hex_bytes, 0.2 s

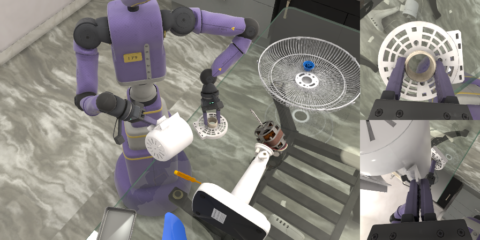R -105 1035 810, 76 65 6, -62 69 37, 2. L 114 1202 945, 10 87 -49, -98 1 -18, 39. Camera 1259, -1 78 62, 100 1 0

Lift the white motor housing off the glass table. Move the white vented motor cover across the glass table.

82B7DF7A18477809A4FFF8B887C8818BB7ED6AD910
